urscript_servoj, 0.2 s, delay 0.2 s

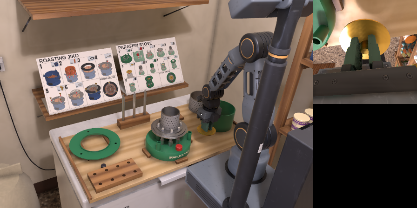R joints 8 9 141 0 30 -7, 345 -39 124, 1 0 -100, -1 -100 0, 15. Torso joints 567. Base. Camera -493 789 925, 72 -47 -52, -52 -85 5
servoj([0.1351, 0.1559, 2.4551, -0.0018, 0.5230, -0.1254])
rq_move(215)
set_torso([0.567])
set_base([0.000, 0.000, 0.0000])

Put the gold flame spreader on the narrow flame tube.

servoj([-0.0173, -0.0329, 2.3259, 0.0020, 0.8438, 0.0249])
rq_move(254)
set_base([0.000, 0.000, -0.0004])
